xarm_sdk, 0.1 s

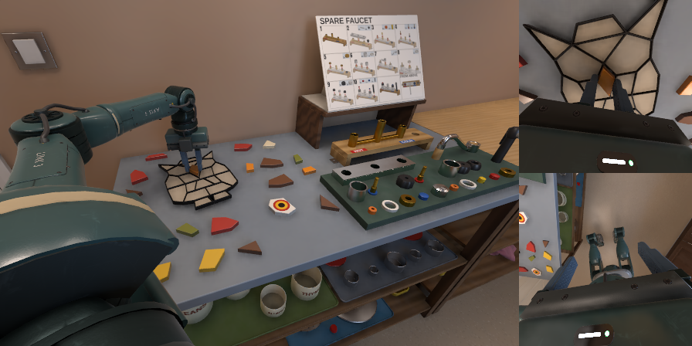R 349 -46 352, 0 0 -100, 0 -100 0, 110. L 386 643 34, 1 -1 -100, 77 -63 1, 27. Base. Head 45 34. Camera 92 63 435, 58 58 -57, 71 -71 0
right.set_servo_cartesian([349.4, -46.0, 351.8, -180.0, 0.1, 0.0])
right.set_gripper_position(850)
left.set_servo_cartesian([386.0, 642.6, 34.2, 179.3, -0.2, 50.7])
left.set_gripper_position(211)
base.move(0.0, 0.0, 0.0)
head.move(45.0, 34.5)

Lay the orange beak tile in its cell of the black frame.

right.set_servo_cartesian([349.4, -46.1, 351.8, -180.0, 0.0, 0.0])
left.set_servo_cartesian([385.9, 642.4, 31.9, 179.3, -0.2, 50.7])
left.set_gripper_position(174)
base.move(-0.2, 0.1, 0.0)
